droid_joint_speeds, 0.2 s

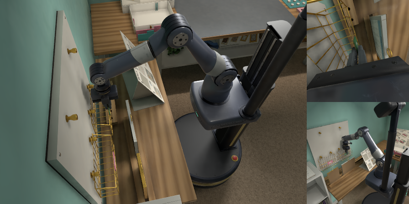R joints -2 47 63 0 70 -88, 613 25 251, 0 0 -100, -100 0 0, 6. Torso joints 514. Base. Camera 525 661 1136, -12 -57 -81, -98 20 0

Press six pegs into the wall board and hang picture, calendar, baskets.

[-0.01, 0.01, -0.01, -0.01, 0.01, 0.02, 0.78, 0.000, 0.000, 0.000, 0.00]
